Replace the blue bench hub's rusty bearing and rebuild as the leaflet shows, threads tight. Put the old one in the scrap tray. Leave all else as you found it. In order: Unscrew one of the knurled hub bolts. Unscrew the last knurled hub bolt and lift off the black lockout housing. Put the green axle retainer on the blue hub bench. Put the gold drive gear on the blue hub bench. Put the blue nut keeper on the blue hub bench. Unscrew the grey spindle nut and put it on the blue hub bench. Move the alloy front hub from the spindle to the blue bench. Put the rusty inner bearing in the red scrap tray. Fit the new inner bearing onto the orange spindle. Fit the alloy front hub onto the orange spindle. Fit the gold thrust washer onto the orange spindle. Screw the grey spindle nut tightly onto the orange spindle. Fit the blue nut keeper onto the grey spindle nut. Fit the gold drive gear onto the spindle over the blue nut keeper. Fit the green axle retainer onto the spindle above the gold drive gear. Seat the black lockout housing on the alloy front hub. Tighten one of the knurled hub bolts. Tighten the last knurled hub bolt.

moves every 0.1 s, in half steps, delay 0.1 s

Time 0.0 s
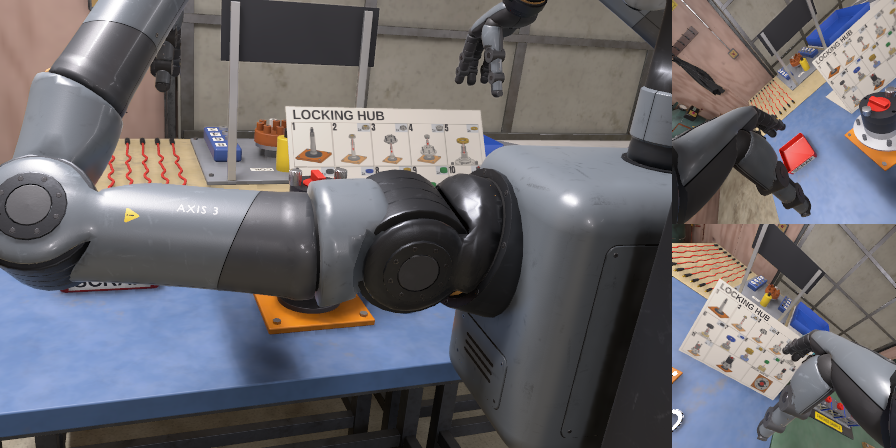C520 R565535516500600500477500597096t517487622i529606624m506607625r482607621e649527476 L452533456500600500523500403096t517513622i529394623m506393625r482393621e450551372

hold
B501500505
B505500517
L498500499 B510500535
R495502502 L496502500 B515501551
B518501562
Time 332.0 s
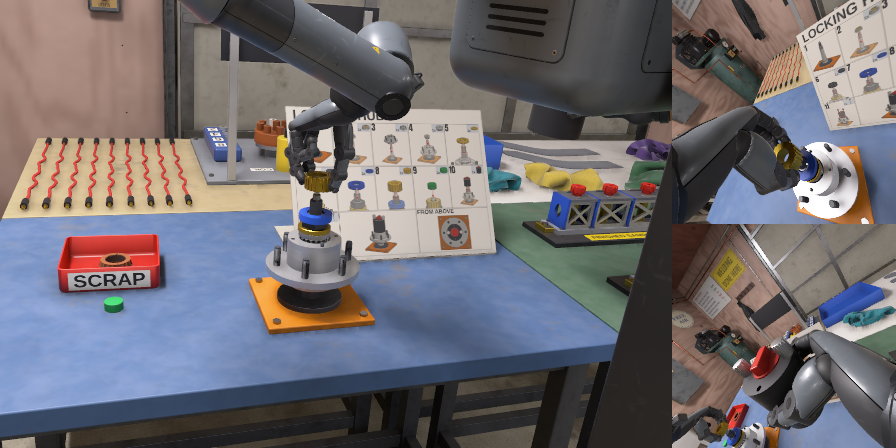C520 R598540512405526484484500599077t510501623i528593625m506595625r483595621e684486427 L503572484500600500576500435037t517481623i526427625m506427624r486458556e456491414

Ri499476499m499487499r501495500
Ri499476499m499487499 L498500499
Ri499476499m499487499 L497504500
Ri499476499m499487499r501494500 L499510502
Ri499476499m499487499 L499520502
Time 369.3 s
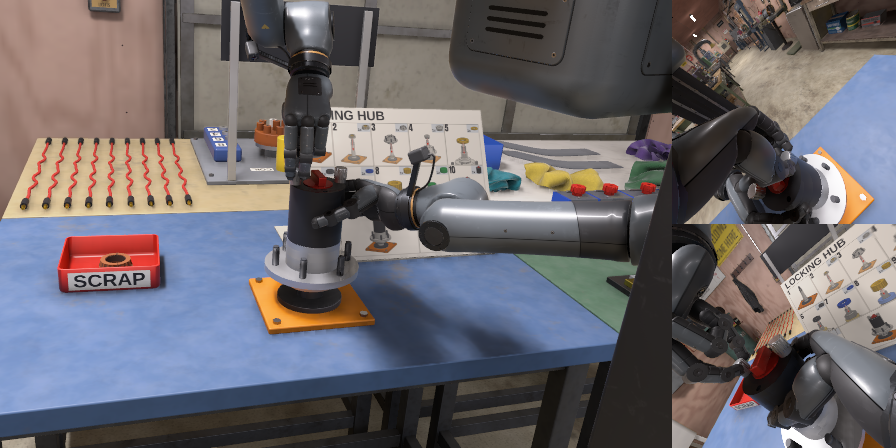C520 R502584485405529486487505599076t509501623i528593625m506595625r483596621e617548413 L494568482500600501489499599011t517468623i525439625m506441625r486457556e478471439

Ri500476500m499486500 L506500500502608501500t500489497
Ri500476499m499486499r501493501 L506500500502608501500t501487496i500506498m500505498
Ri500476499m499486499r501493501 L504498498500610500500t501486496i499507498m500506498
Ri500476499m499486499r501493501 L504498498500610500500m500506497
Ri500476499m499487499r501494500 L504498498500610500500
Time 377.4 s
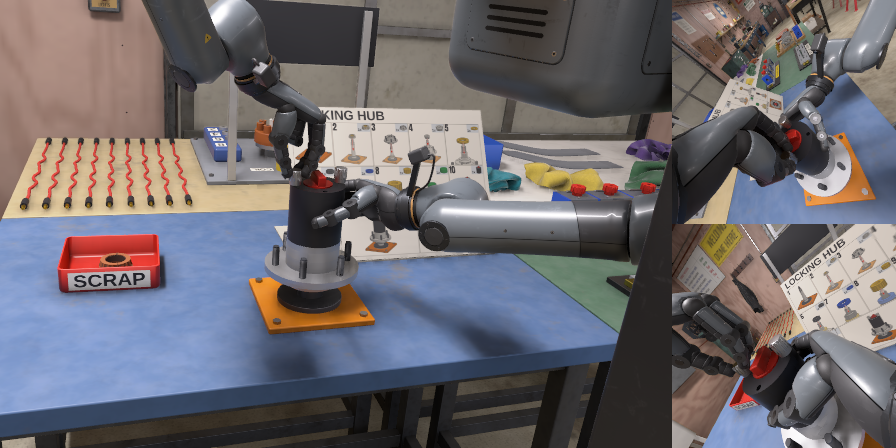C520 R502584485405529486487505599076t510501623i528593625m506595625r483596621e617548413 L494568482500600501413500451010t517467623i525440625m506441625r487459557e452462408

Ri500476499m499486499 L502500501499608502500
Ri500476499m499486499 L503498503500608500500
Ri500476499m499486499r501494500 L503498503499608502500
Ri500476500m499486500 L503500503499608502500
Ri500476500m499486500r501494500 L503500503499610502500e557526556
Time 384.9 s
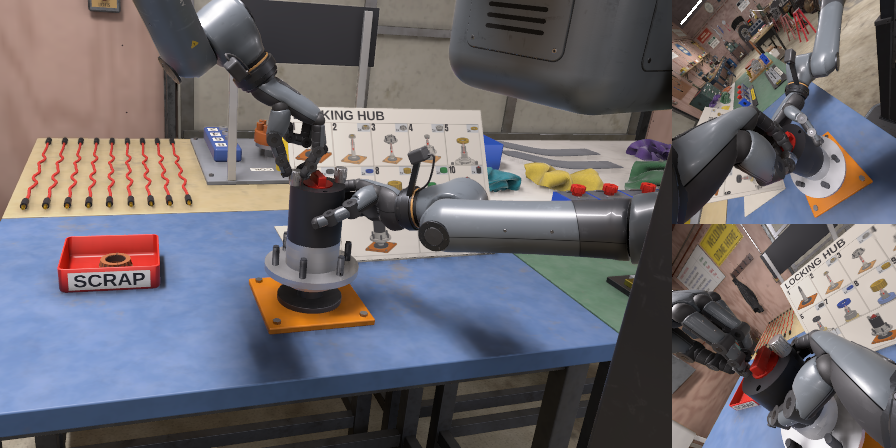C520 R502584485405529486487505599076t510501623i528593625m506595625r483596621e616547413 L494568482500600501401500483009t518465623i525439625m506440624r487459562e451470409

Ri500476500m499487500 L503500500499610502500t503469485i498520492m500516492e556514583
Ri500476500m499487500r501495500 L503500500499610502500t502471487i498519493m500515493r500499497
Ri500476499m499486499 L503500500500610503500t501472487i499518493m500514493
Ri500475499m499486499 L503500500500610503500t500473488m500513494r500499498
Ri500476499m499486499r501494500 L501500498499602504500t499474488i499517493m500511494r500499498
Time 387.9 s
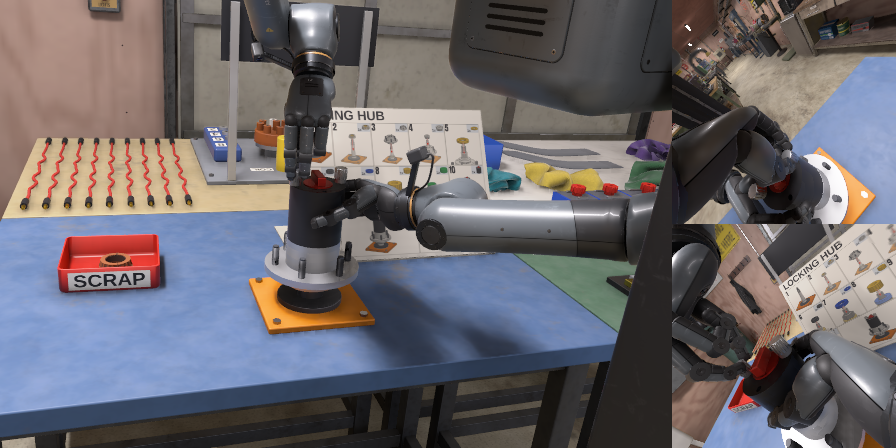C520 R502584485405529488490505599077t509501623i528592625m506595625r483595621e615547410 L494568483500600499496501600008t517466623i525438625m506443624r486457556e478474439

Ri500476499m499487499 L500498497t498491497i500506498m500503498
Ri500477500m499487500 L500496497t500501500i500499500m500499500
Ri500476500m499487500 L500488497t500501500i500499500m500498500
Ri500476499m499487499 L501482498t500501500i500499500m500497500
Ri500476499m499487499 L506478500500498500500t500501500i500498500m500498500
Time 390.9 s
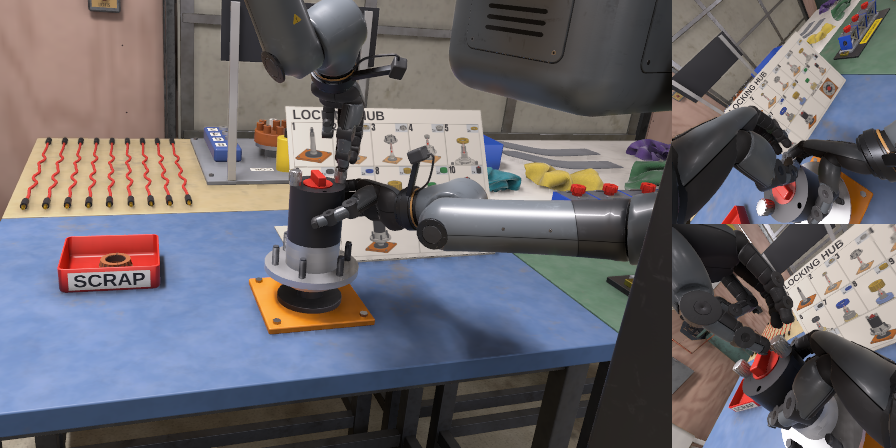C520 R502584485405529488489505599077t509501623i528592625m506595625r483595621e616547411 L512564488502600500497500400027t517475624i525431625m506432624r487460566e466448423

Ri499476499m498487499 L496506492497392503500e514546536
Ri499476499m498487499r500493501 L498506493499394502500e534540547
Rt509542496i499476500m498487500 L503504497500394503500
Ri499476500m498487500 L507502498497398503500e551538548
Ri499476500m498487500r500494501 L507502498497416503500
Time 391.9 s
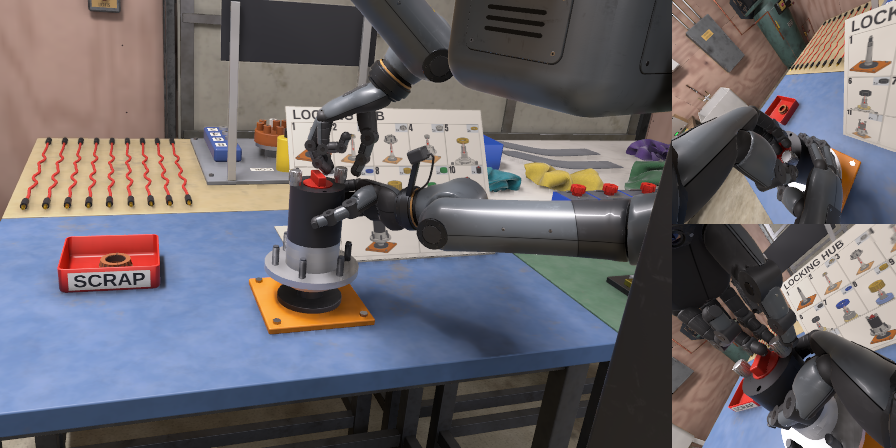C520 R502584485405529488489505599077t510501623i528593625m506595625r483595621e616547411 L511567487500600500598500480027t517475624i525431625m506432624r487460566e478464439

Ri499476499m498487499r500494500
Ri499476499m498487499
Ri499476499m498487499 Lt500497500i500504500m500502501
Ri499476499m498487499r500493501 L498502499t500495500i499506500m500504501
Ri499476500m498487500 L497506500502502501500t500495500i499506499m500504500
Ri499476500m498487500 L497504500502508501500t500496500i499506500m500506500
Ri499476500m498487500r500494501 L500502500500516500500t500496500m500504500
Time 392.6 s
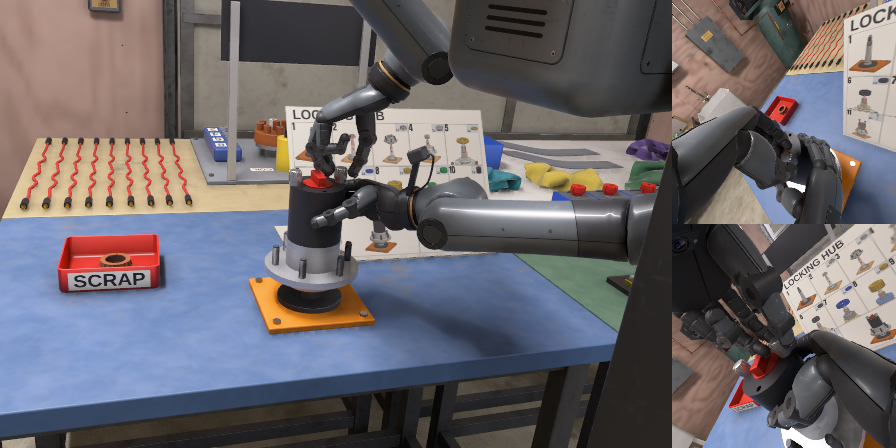C520 R502584485405529488489505599077t510501623i528592625m506595625r483595621e616547411 L511568488500600500598500479019t517471624i525436625m506436625r487460566e478465439

Ri499476499m498487499 L498500499500544500500t501496499i500502499m500501499e492478491
Ri499476499m498487499 L498500499500572500500t501486496i500506497m500505497r500499498
Ri499476499m498487499r500495500 L500502497500594500500t502477492i499510496m500508496r500500497e456478463
Ri499476499m498487499 L497502497502606501500t502476491i499510496m500509496e437488447
Ri499476499m498487499 L497500497502610501500t503474489i499512495m500510495r500500497e444480445
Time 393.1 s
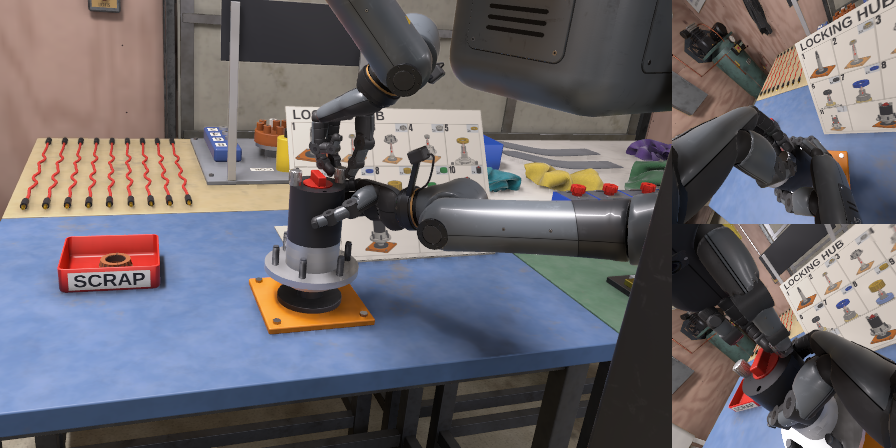C520 R502584485405529487488505599077t510501623i528593625m506595625r483595621e616547411 L511568488500600500575500434011t517468623i525441624m506441623r487459565e473460434

Ri499476499m498487499r500494500 L496500499500610500500i499511496m500509496r500500497e457474448
Ri499476499m498487499 L497500500500610500500t502476490
Ri499476499m498487499 L496500499500610500500r500500497
Ri499476499m498486499r500493501 L496500499500610500500t502478491i499510496
Ri499476499m498487499 L494502500500612500500t501479492i499509497m500508496r500499497
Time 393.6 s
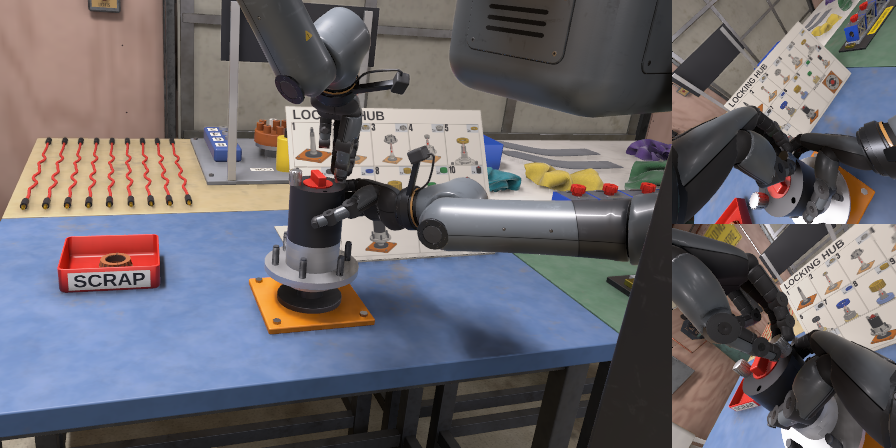C520 R502584485405529487488505599077t510501623i528593625m506595625r483596621e616547412 L511569487500600500481500402010t517467623i525441624m506441623r487460561e460457420

Ri499476499m498487499 L493502499499610502500t501480493
Ri499476499m498486499r500494501 L493502499499610502500t501481493r500499498e496550507
Ri499476500m498486500 L493502502500610500500t501482494r500499499
Ri499476500m498487500 L493502502498610499500i499509497r500499499
Ri499476499m498487499 L496502502500610500500r500499499
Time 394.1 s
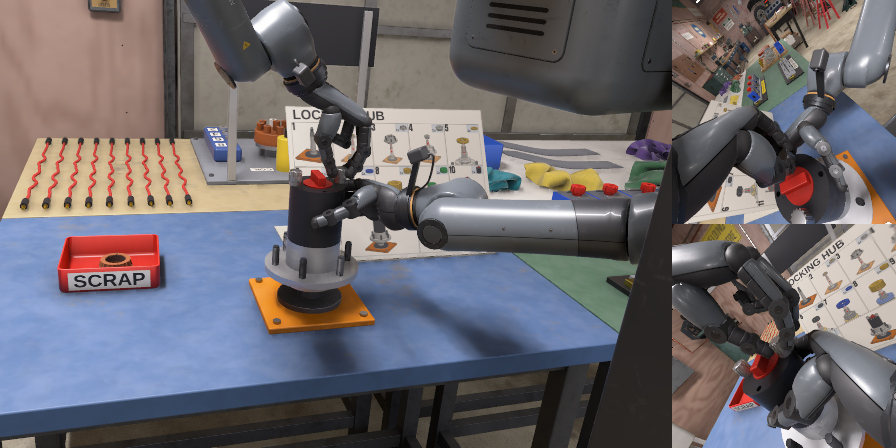C520 R502584485405529487488505599077t509501623i528593625m506595625r483596621e616547412 L511569487500600500405500468010t518467622i525440624m506440623r487458557e457468419

Ri499476499m498486499 L496502502500610500500r500499499
Ri499475499m498486499 L497502503499610502500
Ri499476499m498486499 L499502502500610503500
Ri499476499m498486499 L499502502500610503500e585510558
Ri499476499m498487499 L499502502500610503500
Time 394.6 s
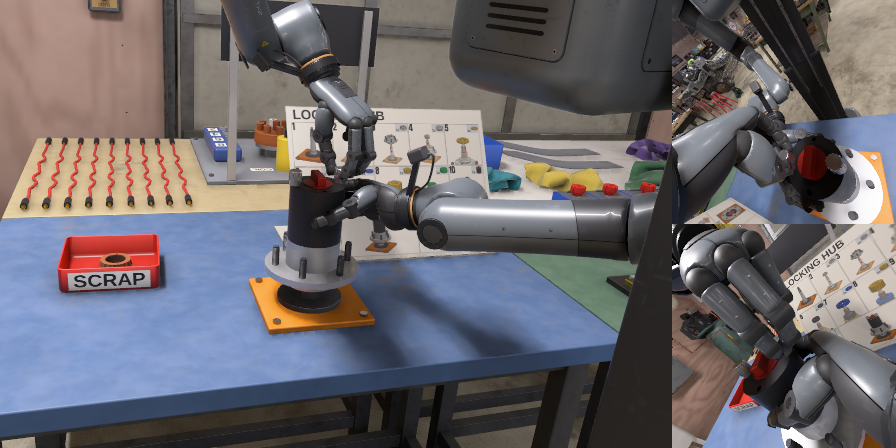C520 R502584485405529487488505599077t510501623i528593625m506595625r483596621e616547412 L510569488501600500424500565010t517466623i525440624m506439623r486457556e474476436

Ri499476499m498487499 L500502500502610501500
Ri499476499m498487499r500495500 L498502499500610500500
Ri499476499m498487499e503502500 L498502499499612502500e544488519
Ri499476499m498487499 L500500500500612503500
Ri499476499m498487499r500494500 L500500497502610501500
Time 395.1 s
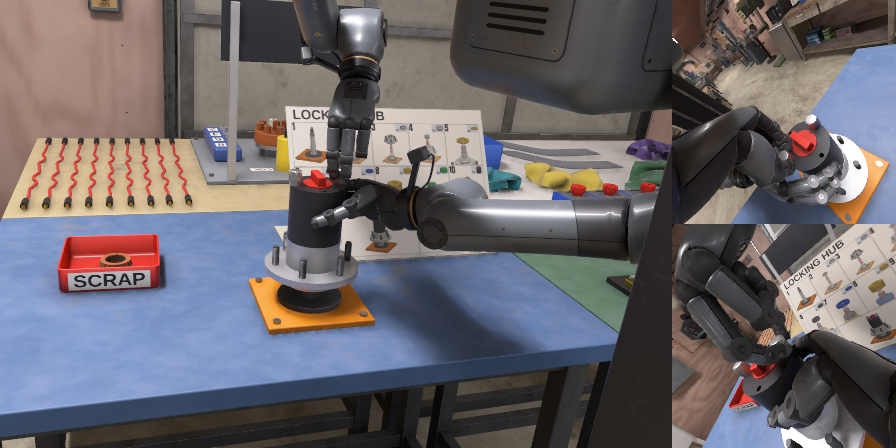C520 R502584485405529487488505599077t510501623i528593625m506595625r483596621e615547411 L510569488501600500518500598010t516467623i525441624m506440623r486457556e491475445

Ri499476500m498487500 L500502497502610501500e507460501
Ri499476500m498487500 L500502497500610503500
Ri499476499m498487499r500493501 L500500497500610500500
Ri499476499m498486499 L498500496500610500500e482456487
Ri499476499m498486499 L497500497500610500500
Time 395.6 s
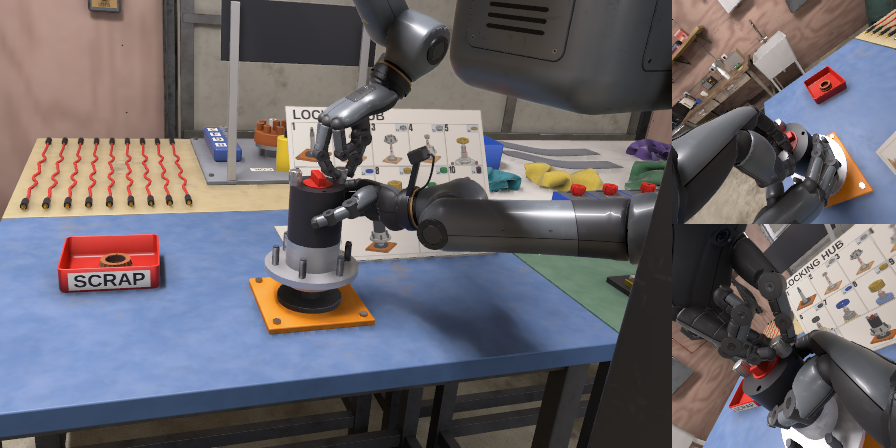C520 R502584485405529488489505599077t510501623i528593625m506595625r483596621e615547411 L511569488500600500594500533010t517468623i525441624m506441623r486457556e494462446

Ri499476499m498487499r500494501 L497500497502610501500
Ri499476499m498487499 L498500496502608501500i500507498m500507497
Ri499476499m498487499 L498502496500598500500
Ri499476499m498487499 L497502497499584502500
Ri499476499m498486499 L495500496499550502500
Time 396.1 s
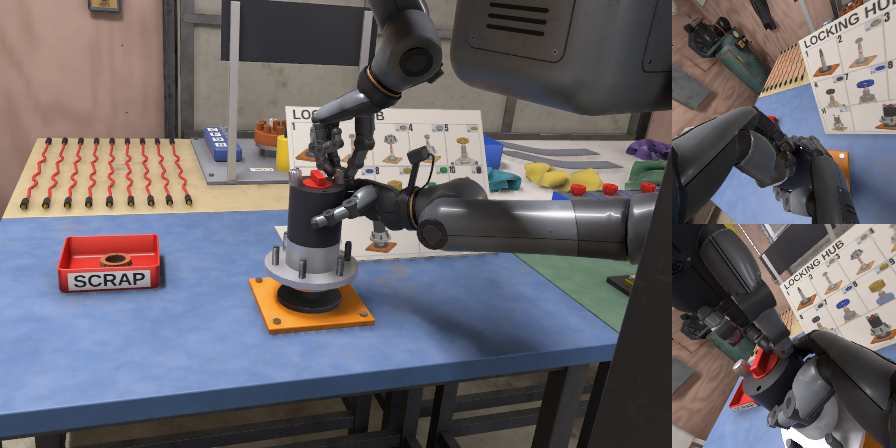C520 R502584485405529488488505599077t510501623i528593625m506595625r483596621e615547412 L511569488500600500578500438010t517468623i525441624m506441623r486457556e488450440

Ri499476500m498487500 L495500496500516500500t501482494
Ri499476500m498487500
Ri499476499m498487499
Ri499476499m498486499 Lt500487496i500505498m500505498
Ri499476499m498486499r500495500 L495498496t500496499i500502499m500502499
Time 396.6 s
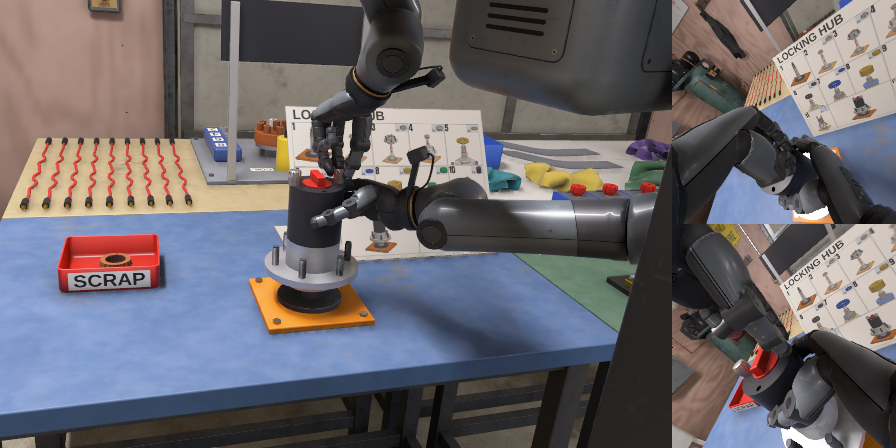C520 R502584485405529488489505599077t510501623i528593625m506595625r483596621e615547411 L511569488500600499562500422010t517468623i525441624m506441623r486457556e487447439

Ri499476499m498487499 L495494496502498501500t500501500i500499500m500499500
Ri499476499m498487499 L495488496502494501500t500501500i500499500m500499500
Ri499476499m498487499r500494501 L497484497502484501500t500502500i500498500m500498500
Ri499476500m498487500 L500488500501456498500t500502500i500499500m500497500
Ri499476500m498487500 L502494501501426498500t500503500i500497500m500496500
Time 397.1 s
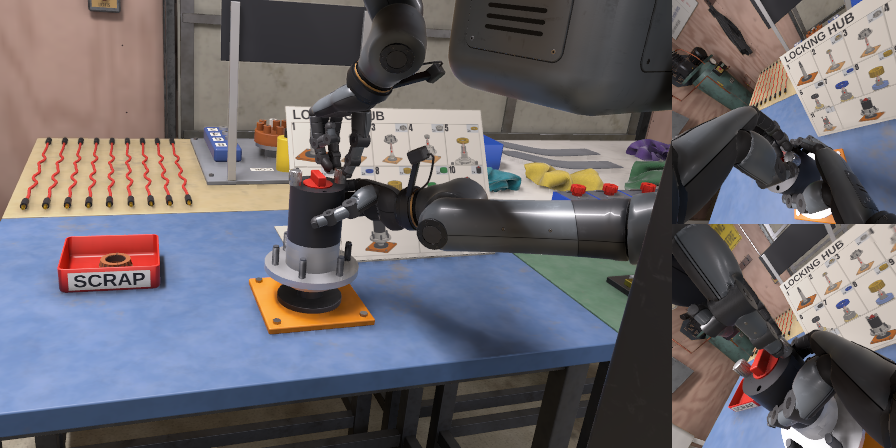C520 R502584485405529488489505599077t510501623i528593625m506595625r483596621e616547411 L510567487499600500566501425016t517471624i525438624m506439623r486457556e487446438

Ri499476499m498486499 L502498501500404500500t500502499
Ri499476499m498486499 L503500500500394500500t500502499
Ri499476499m498486499 L503502500501392498500
Ri499476499m498487499r500495500 L501502498501392498500i500498500m500499500r500501504
Ri499476499m498487499 L501500498498392499500t500500501m500498501r500501505
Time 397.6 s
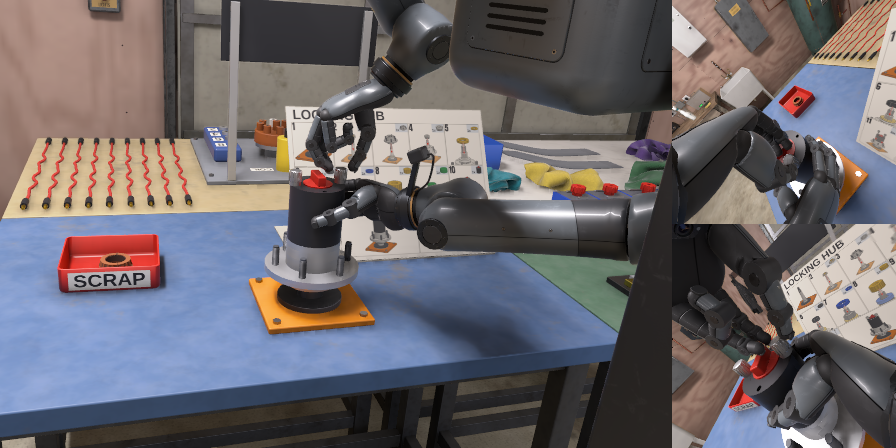C520 R502584485405529487488505599077t510501623i528593625m506595625r483596621e616547411 L510566488499600501599500514022t517474623i525435624m506435623r486457556e490458444

Ri499476499m498487499 L501500498498392499500i500498500r500501505
Ri499476500m498487500r500494500 L498500499501392498500m500498501r500501506
Ri499476500m498487500 L498500499501392498500r500501505
Ri499476500m498487500 L498500499501392498500r500501504e479540490
Ri499476499m498486499r500493501 L498500499500392500500r500501502
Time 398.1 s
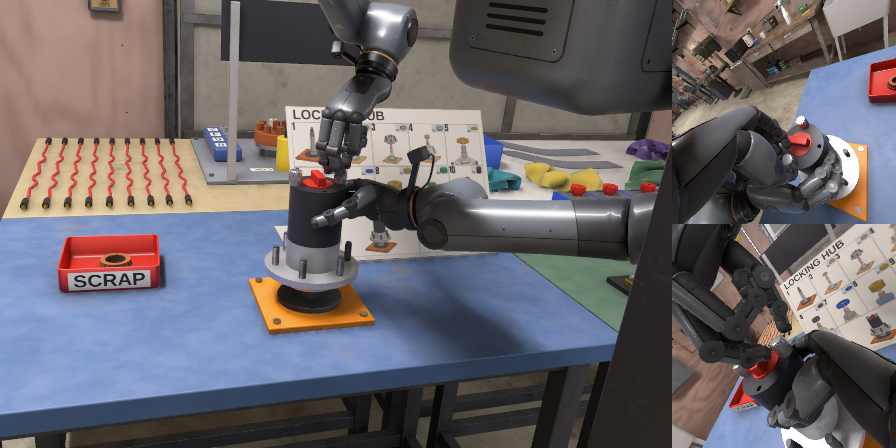C520 R502584485405529487488505599077t510501623i528593625m506595625r483596621e616547411 L510566488500600500537500593025t517474624i525433624m506433624r487459565e489474445

Ri499476499m498486499 L498500499500392500500
Ri499476499m498486499 L498500499500392500500r500500501
Ri499476499m498487499 L500500497501392498500
Ri499476499m498487499r500494500 L500500497501392498500
Ri499476499m498487499 L500500497501390498500
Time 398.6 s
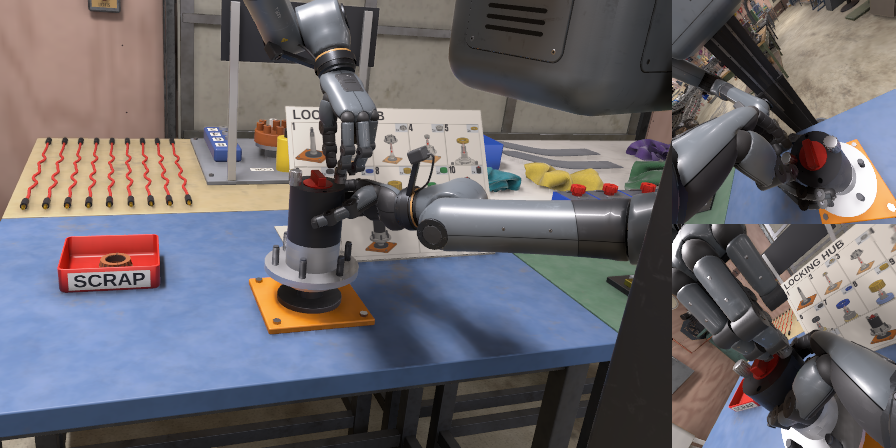C520 R502584485405529487488505599076t510501623i528593625m506595625r483595621e616547411 L510566488499600499448500585025t517474624i525433624m506433624r487460567e477482438

Ri499476499m498487499 L500500497501390498500
Rt508542496i499476500m498487500 L501500496503392500500e427482423
Ri499476500m498487500r500493501 L503500497502392501500
Ri499476499m498487499 L503502497502392501500
Ri499476499m498486499 L503502497503392500500
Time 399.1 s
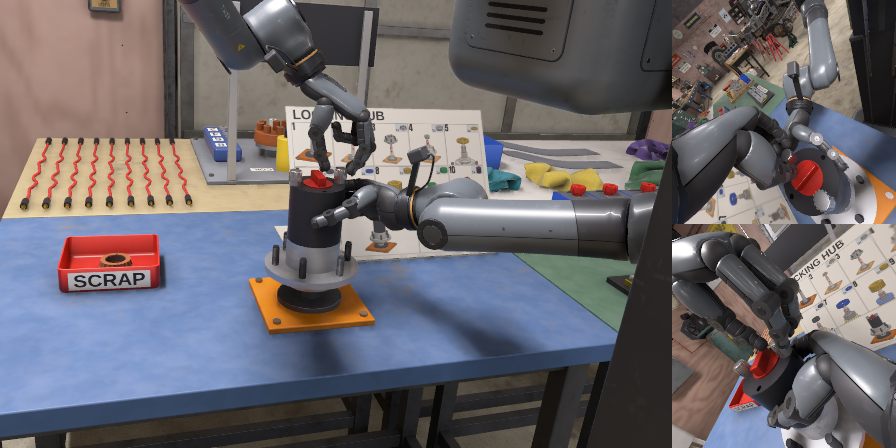C520 R502584485405529487488505599077t510501623i528593625m506595625r483596621e616547412 L510567488499600498401499487023t517472623i525433624m506433624r487460567e457479419

Ri499476499m498486499r500494501 L503502497503390500500t500502500
Ri499476499m498487499 L508500496503392500500t500503500
Ri499476499m498487499 L513500497503396500500
Ri499476499m498487499 L511498499503398500500e622354597
Ri499476500m498486500 L499496502502408501500t500500501e618400578
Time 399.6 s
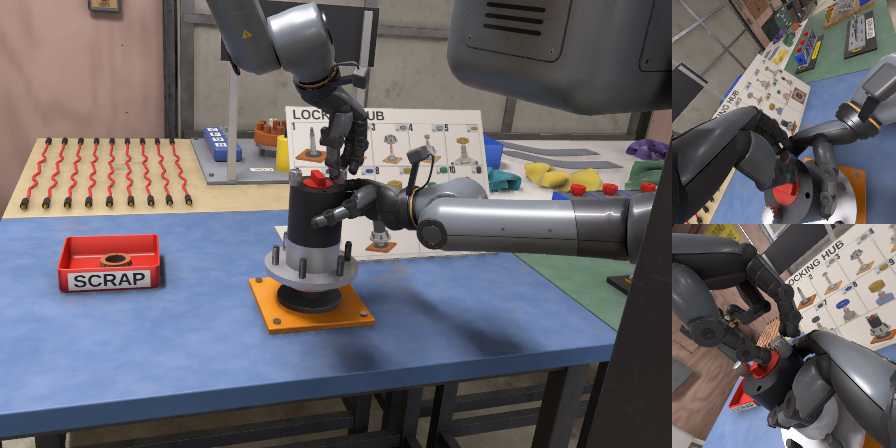C520 R502584485405529488489505599076t509501623i528593625m506595625r483596621e616547412 L512568487502600499459500409025t517475623i525433624m506433624r487460567e460457420

Ri499476500m498487500 L493498496502418504500t500499500e588446550
Ri499476500m498487500 L495500493500424503500e575470542
Ri499476499m498486499 L498502493499418504500e586478544
Ri499476499m498486499 L503500500500408503500e566500537
Ri499476499m498486499 L506502500500400503500e513536524
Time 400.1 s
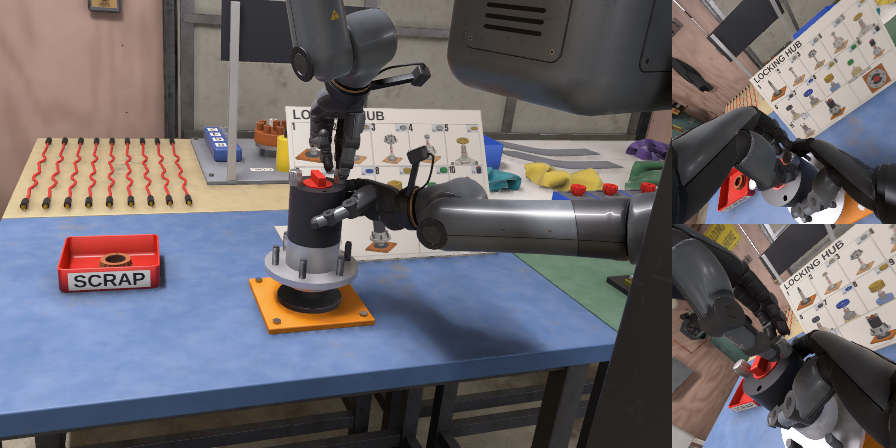C520 R502584485405529488489505599077t509501623i528593625m506595625r483596621e616547411 L510567488501600500539500408025t517474623i525433624m506433624r487460567e485441435

Ri499476499m498486499 L504502495499394502500e469574516
Rt509542496i499476499m498486499 L499502492496398502500e467586514
Ri499476499m498487499r500495500 L499502492496408502500
Ri499476499m498487499 L504504493499438502500m500498501
Ri499476499m498487499 L505502494499476502500
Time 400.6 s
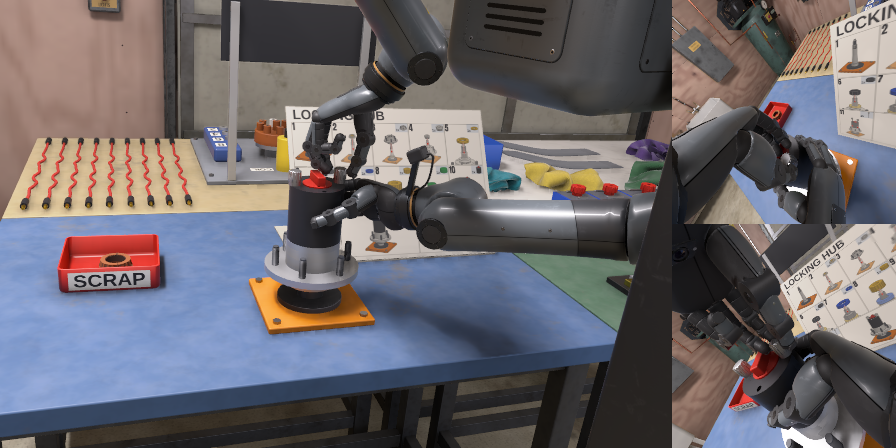C520 R502584485405529488489505599076t509501623i528593625m506595625r483596621e616547412 L510568488501600500597499475024t517474623i525433624m506435623r487460567e483456440

Ri499476499m498487499r500494500 L502502494m500496502
Ri499476499m498487499 Lm500496502
Ri499476499m498487499 Lm500497502
Ri499476499m498487499r500493501 Lt500495500i500504500m500502501
Ri499476500m498487500 L501502496502502501500m500503501
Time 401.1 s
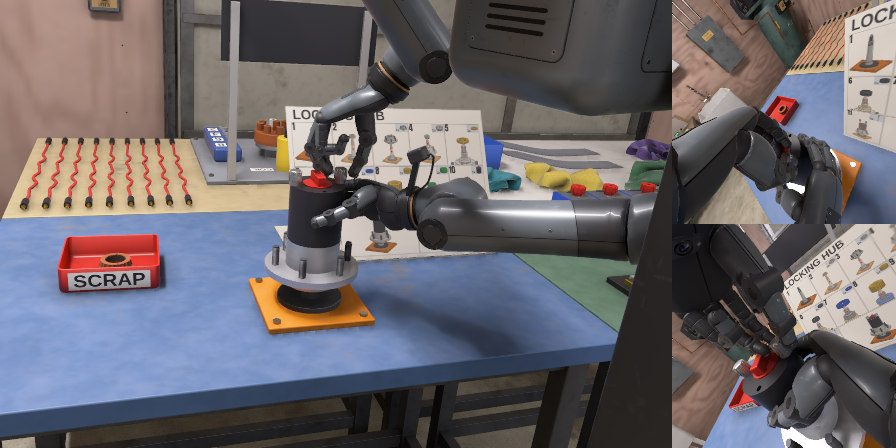C520 R502584485405529488489505599077t510501623i528593625m506595625r483595621e616547411 L510568488500600500598500480023t517474623i525433624m506436624r487460567e484458441

Ri499476500m498487500 L501502496502506501500i500504500m500504501
Ri499476500m498487500 L501502498500514500500t500501500i500505500
Ri499476499m498486499r500494500 L501500498500538500500t500498500i500501500m500499500
Ri499476499m498486499 L501500498500568500500t501487497i500504499m500503498r500500498e451502472
Ri499476499m498486499 L501500498500590500500t502475491i499509496m500509495r500500497e424512454
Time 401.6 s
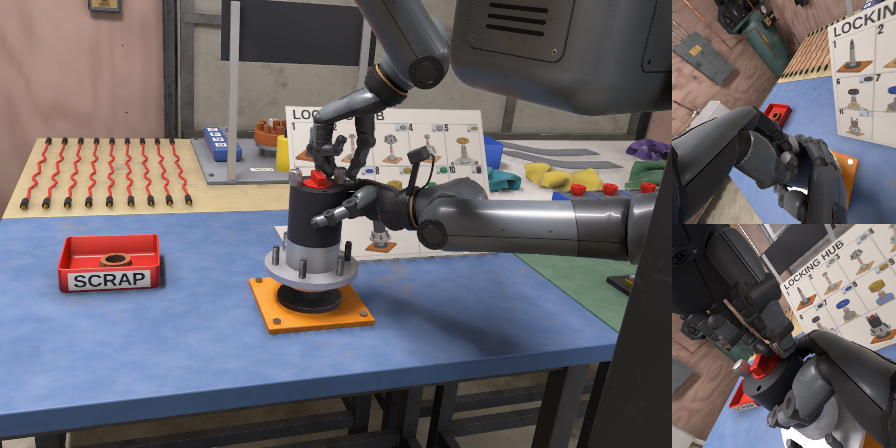C520 R502584485405529488489505599077t510501623i528593625m506595625r483596621e615547411 L510568488499600500594501467016t517472624i525439625m506440624r487460567e483457440

Ri499476499m498487499r500493501 L498498496500604500500t503469487i499513495m500513494e415510439
Ri499476499m498487499 L497498497500610500500t502473489i499511496m500511495r500500497
Ri499476499m498487499 L498496499502612501500t502473489i499512496m500512495r500500497e447480442
Ri499476499m498486499r500494501 L500496500502614501500
Ri499476499m498486499 L500498500500614500500t502475490m500511495r500500497e457496448
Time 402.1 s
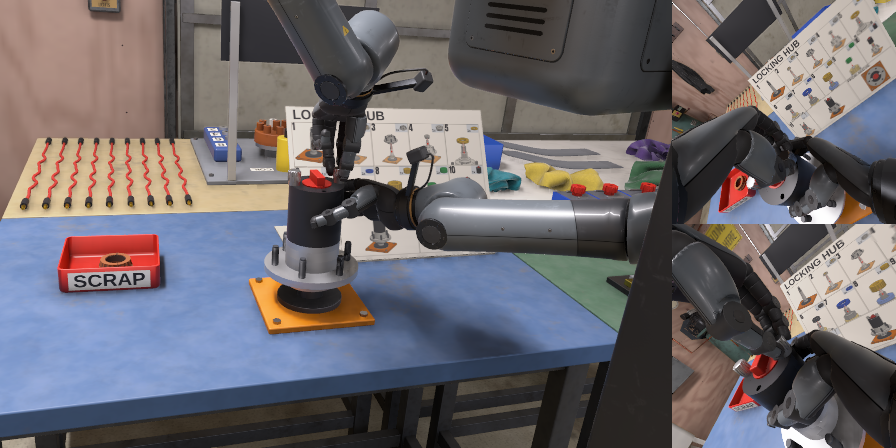C520 R502584485405529487488505599077t510501623i528593625m506595625r483595621e616547412 L511568488500600500519500402010t518467623i525440624m506441624r487460562e465457426

Ri499476499m498486499 L498498499500612500500t501477491i499510496m500510495
Ri499476499m498486499 L497498497500612503500t501480493i499508497m500508496r500500497
Ri499476499m498486499 L495498496500614503500t501482494m500507497r500499497
Ri499476499m498487499 L496498499500612500500t500484495i499507498
Rt508542496i499476500m498487500 L496498499500612500500t500485495
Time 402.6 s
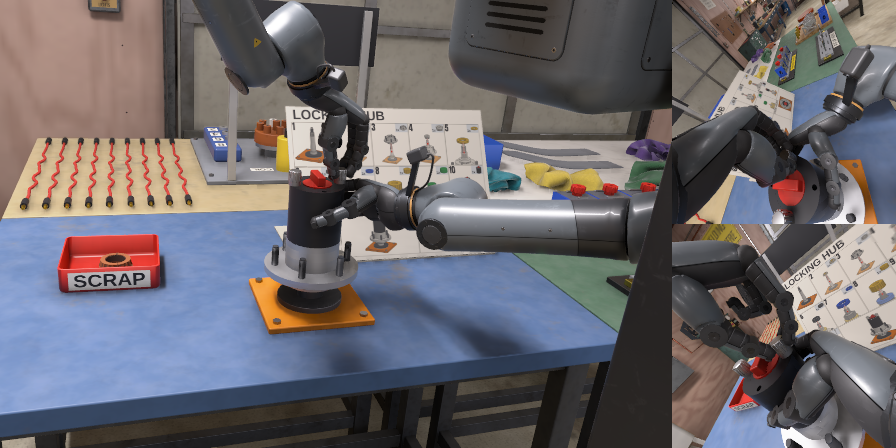C520 R502584485405529487488505599077t510501623i528593625m506595625r483596621e615547412 L511569487499600500425500434010t518467623i525439624m506441624r487459558e456462416

Ri499476500m498487500 L497498500500612500500r500499499
Ri499476499m498487499r500495500 L497498500500612500500t500487495
Ri499476499m498486499 L498498499500612500500
Ri499476499m498486499 L498500499499612502500
Ri500476499m498487499r500494500 L498500499500614503500t500484495i499510497m500509496r500499500
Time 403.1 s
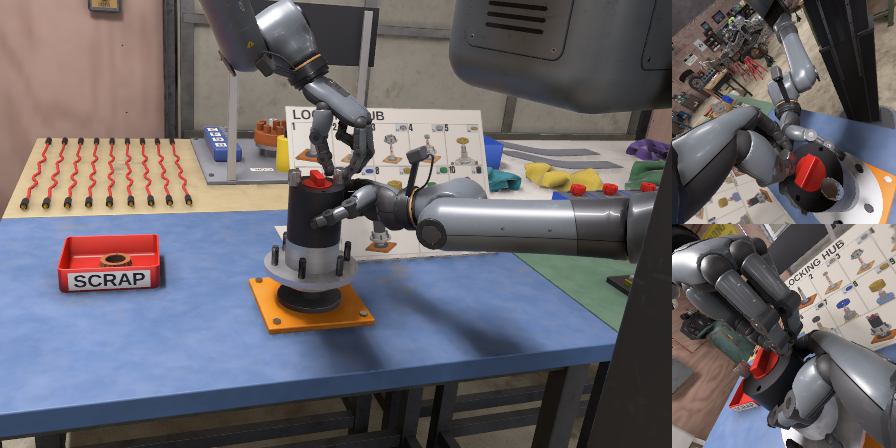C520 R502584485405529488489505599076t510501623i528593625m506595625r483596621e615547411 L510569487501600500405501532011t518467623i525439624m506440624r487458557e464472428

Ri500476499m498487499 L498498499502612501500t500483494
Ri500476499m498487499 L498498499500610503500t501482494m500510496
Ri500476499m498487499r500493501 L498498499500610503500t501483494
Ri500476499m498487499 L498498499500610503500i499508497m500509496
Ri500476499m498487499 L501498498500610503500t502484495
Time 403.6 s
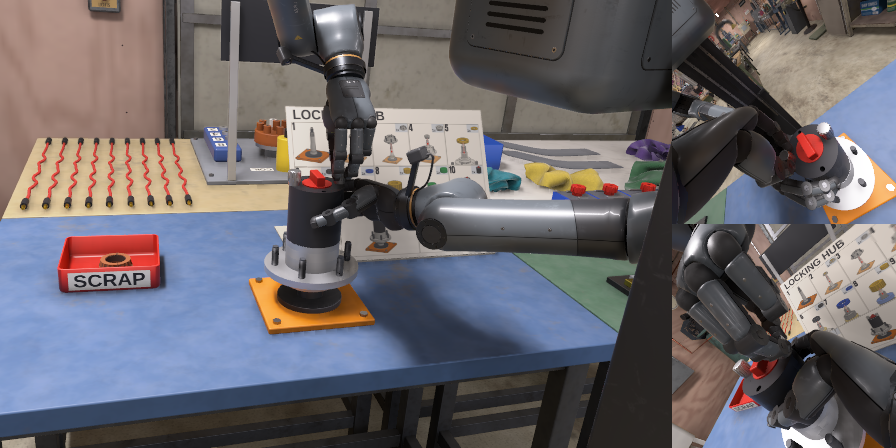C520 R502584485405529487489505599077t510501623i528593625m506595625r483595621e615547411 L510569488501600500481500598011t516467623i525440624m506441624r486457557e485476443

Ri500476499m498487499r500494501 L500500497500608500500e532476514
Ri500476500m498487500 L500498497500608500500i500507498m500508496e518474507
Ri500476500m498487500 L498498499502608501500i500506498
Ri500476499m498487499 L498498499502610501500m500507497
Ri499476499m498486499r500494500 L498498496500610500500e500448494
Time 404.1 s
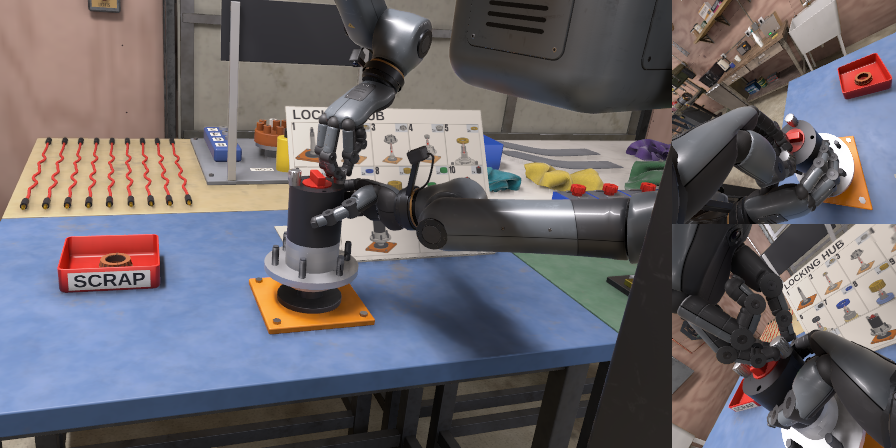C520 R502584485405529488489505599077t510501623i528593625m506595625r483596621e615547411 L510569488500600500576500566011t517468623i525440624m506441624r486457557e494469446

Ri499476499m498486499 L500498497500608500500e479462488
Ri500476499m498487499 L500498497500608500500
Ri500476499m498487499 L497498497502608501500
Ri500476499m498487499 L498498496502608501500t502484495i500505498m500506497
Ri500476499m498487499r500493501 L500498497500602500500
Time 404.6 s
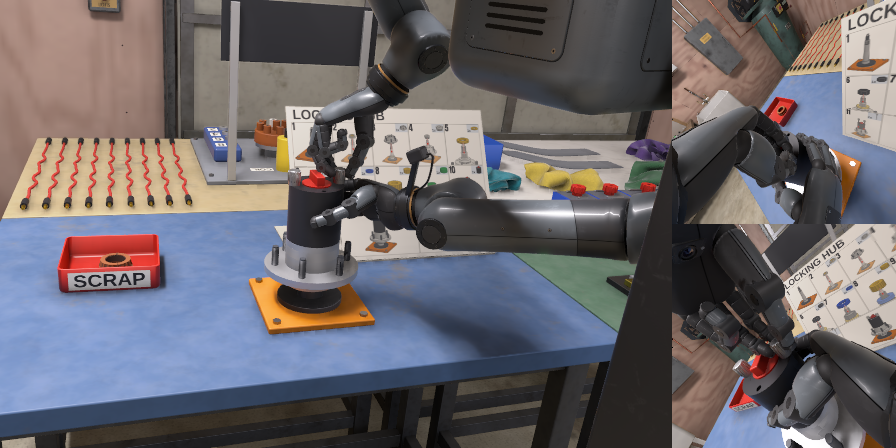C520 R502584485405529487488505599077t510501623i528593625m506595625r483596621e615547412 L510569488499600500595500468011t517469623i525440624m506442624r486457557e491455443

Ri500476499m498486499 L500498497498590499500t501484495
Ri500476499m498486499 L498498496500560497500i500506498
Ri500476499m498486499r500494500 L498498496501524498500t500483494i499507498m500506497
Ri500476499m498487499
Ri500476500m498487500 Lt500483494
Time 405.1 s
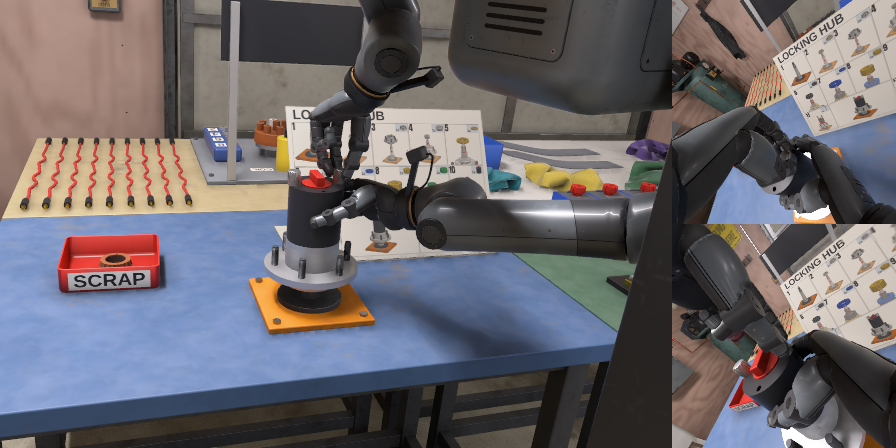C520 R502584485405529487488505599077t510501623i528593625m506595625r483595621e615547412 L510569487500600500562500421011t518468623i525440624m506442624r486457557e487447439

Ri500476500m498487500r500493501 Lt500485495
Ri500476499m498487499 Lt500493498i500503499m500503499
Ri499476499m498486499 L498496499t500501500i500499500m500499500
Ri499476499m498486499r500494501 L498490499503494500500t500501500
Ri500476499m498487499 L500484497503488500500t500501500i500498500m500498500
Ri500476499m498487499 L501488498501464498500t500501500i500498500m500497500
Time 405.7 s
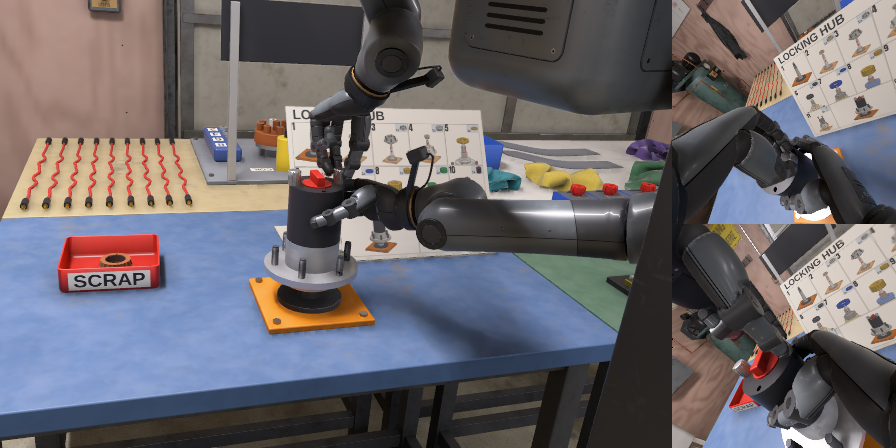C520 R502584485405529487489505599077t510501623i528593625m506595625r483595621e615547412 L510568488499600500563501422014t518471624i525438624m506441624r486457557e487446439

Ri500476499m498487499 L501494498500432497500t500502500i500496500m500496500
Ri500476499m498486499 L503500500498410499500t500503499i500497500m500496500
Ri500476499m498486499 L503502500498396499500
Ri500476500m498486500 L504500498500392500500
Ri500476500m498486500 L503500497500392500500
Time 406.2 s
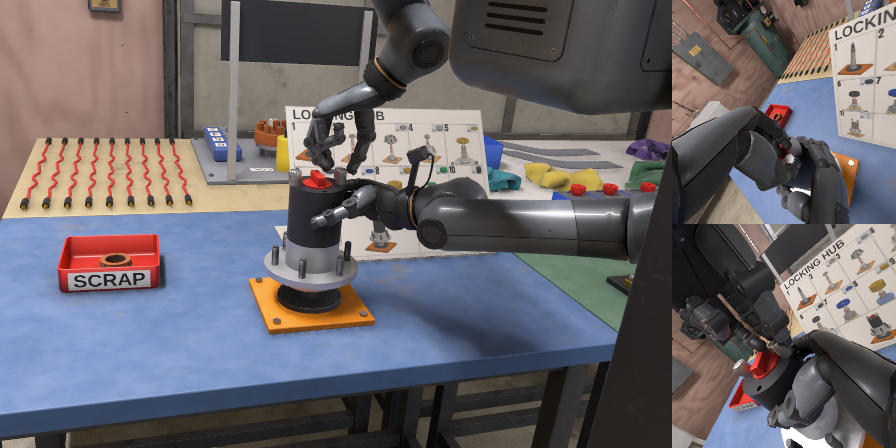C520 R502584485405529487488505599076t510501623i528593625m506595625r483596621e616547412 L510566488500600500597501477022t518474623i525435624m506436624r486457557e490454442

Ri500476500m498486500 L503500497501392498500t500499500i500499500m500498500r500502504
Ri499476499m498486499 L500500497501392498500t499499501m500497501r500503506
Ri499476499m498486499r500495500 L500500500501392498500i500498501r500503507e497552503
Ri499476499m498486499 L500500500501392498500t499500501r500501506
Ri500476500m498486499 L500500500501392498500i500499500m500499500r500500504
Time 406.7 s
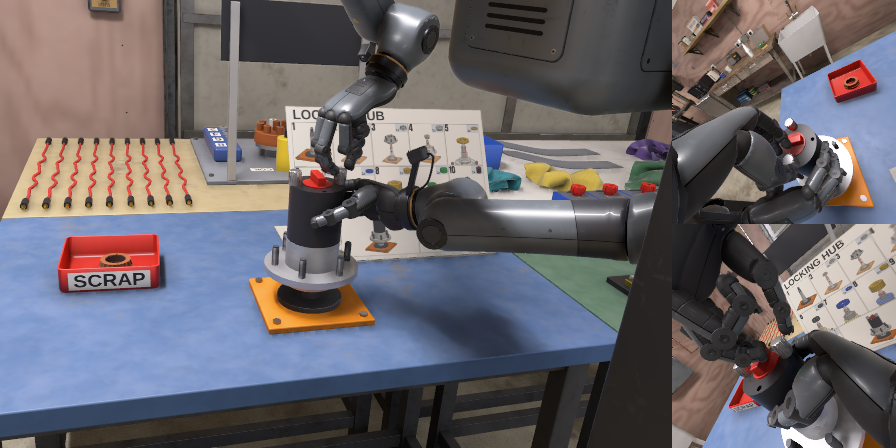C520 R502584485405529488489505599076t510501623i528593625m506595625r483596621e616547411 L510566488499600501569500573024t517474623i525433624m506433624r487460562e491470445

Ri500476500m498486499r500494500 L498500499501392498500
Ri500476500m498486499 L498500496498392499500
Ri499476499m498486499 L498500496498392499500r500500501
Ri499476499m498486499r500493501 L498500499501392498500
Ri499476499m498486499 L500500497501392498500
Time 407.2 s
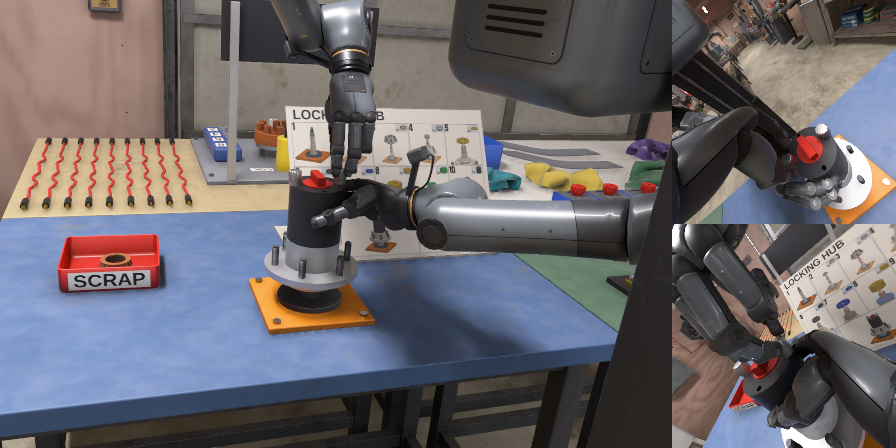C520 R502584485405529487489505599077t510501623i528593625m506595625r483596621e616547411 L510567488499600499472500596025t517474624i525432624m506433624r487460566e481481441

Ri500476499m498487499 L500500497500392500500e425496443
Ri500476499m498487499 L503500497500392500500
Ri500476499m498487499r500494500 L503500497503392500500
Ri500476499m498487499 L503500497503390500500
Ri500476499m498487499 L503500497503390500500
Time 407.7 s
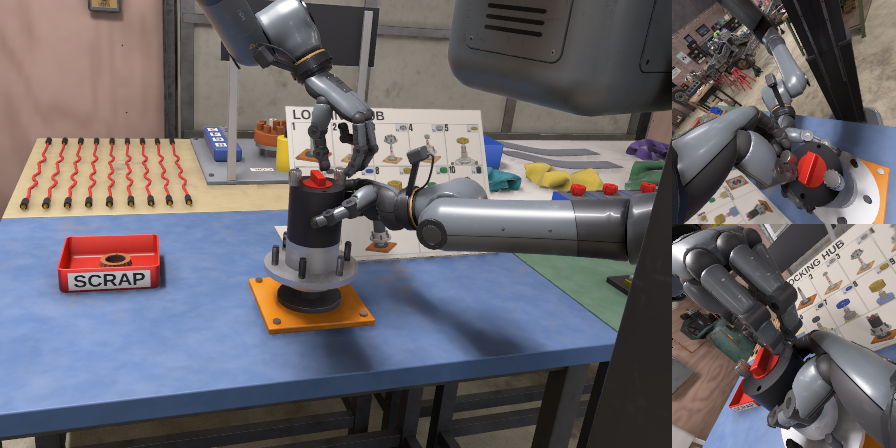C520 R502584485405529487488505599076t510501623i528593625m506595625r483595621e616547412 L510567488499600499403500525025t517474624i525432624m506432624r487460567e462481425

Ri500476499m498487499 L501502496503392500500
Ri500476499m498487499r500493501 L504502495503392500500t501502500
Ri500476499m498486499 L508502496502392501500t501503500
Ri500476500m498486500 L513500497503394500500t500504500
Ri500476500m498486500 L514498499503396500500e607352593
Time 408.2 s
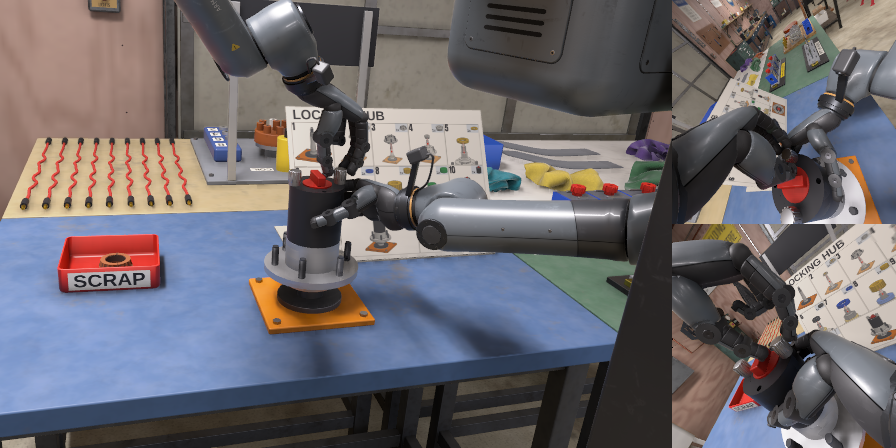C520 R502584485405529487488505599076t510501623i528593625m506595625r483596621e616547412 L510568487500600498423499436023t517472623i525432624m506432624r487460567e454467413

Ri500476500m498486500r500494501 L503496500502404501500t499500500e621386586
Ri499476499m498486499 L491500498502414504500t500499500e599434559
Ri499476499m498486499 L495500496500422503500e581464544
Ri499476499m498486499 L497500495499418502500
Ri500476500m498486499 L503500497500408503500e572492539
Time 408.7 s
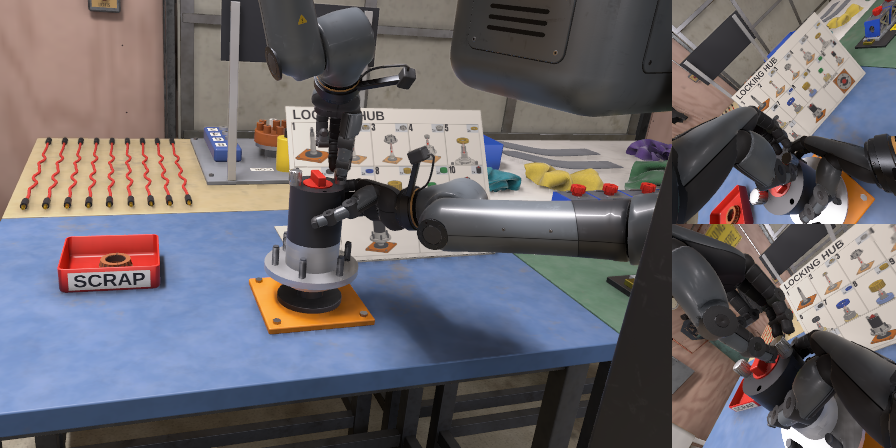C520 R502584485405529487488505599076t510501623i528593625m506595625r483596621e616547411 L511568488501600499511499401025t517474624i525432624m506432624r487460567e479443432

Ri500476500m498486499 L507502498500400503500e528526529
Ri499476500m498486499 L505504497500396503500e479566519
Ri499476499m498486499 L501504493497398503500e464588514
Ri499476499m498486499 L499502492497404500500
Ri499476499m498486499 L502502491497430500500
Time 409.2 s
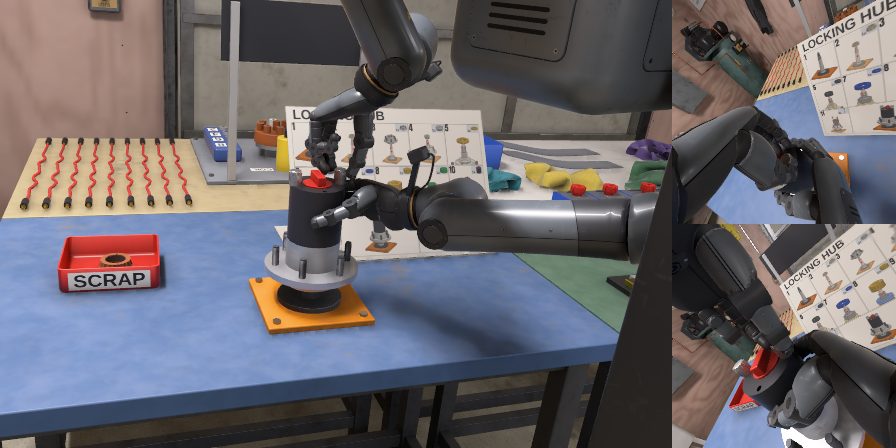C520 R502584485405529487488505599077t510501623i528593625m506595625r483596621e615547412 L510568489500600501587500450025t517474624i525432624m506434624r487460567e483453439

Ri500476499m498487499r500495500 L505504494497468500500
Ri500476499m498487499 Lm500496502
Ri500476499m498487499 Lm500495502
Ri500476499m498487499r500494500 L501502496500502500500
Ri499476499m498486499 Lm500494503
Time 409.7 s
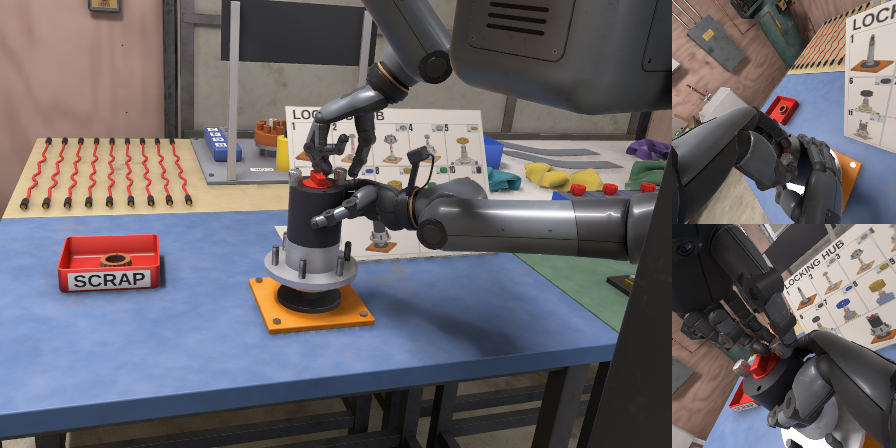C520 R502584485405529487488505599076t510501623i528593625m506595625r483596621e615547411 L510568488500600500598500481024t517474624i525432624m506435623r487460567e484458441

Ri499476499m498486499 Lt500496500i500504500m500501502
Ri499476499m498487499r500493501 L504502495500502500500t500495500m500502501
Ri500476499m498487499 L504502495t500495500i500504500m500504501
Ri500476499m498487499 L504500498500504500500t500501500i500504500m500505500
Ri500476499m498487499 L503500500500506500500i500504500m500505500
